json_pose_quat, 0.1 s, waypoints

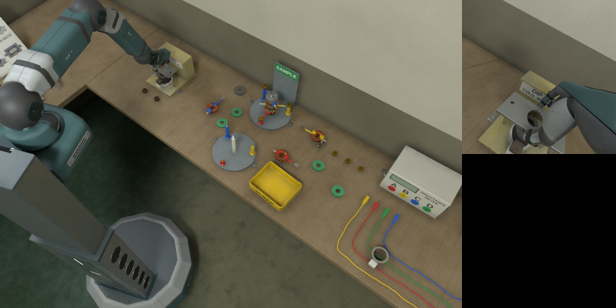R 707 -4 109, 10 24 -96, 93 -37 0, 33, tips 15 14 124, 15 79 125, 6 44 63. Base. Camera -320 -703 1279, 49 19 -85, 29 -95 -5
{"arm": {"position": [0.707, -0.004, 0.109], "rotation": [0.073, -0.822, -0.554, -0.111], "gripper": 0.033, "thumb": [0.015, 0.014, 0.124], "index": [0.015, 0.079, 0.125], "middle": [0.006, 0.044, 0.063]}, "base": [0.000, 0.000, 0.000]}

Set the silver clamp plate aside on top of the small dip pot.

{"arm": {"position": [0.713, -0.007, 0.143], "rotation": [0.073, -0.821, -0.555, -0.111], "gripper": 0.017, "thumb": [0.016, 0.038, 0.120], "index": [0.017, 0.054, 0.120]}, "base": [0.000, 0.000, -0.001]}
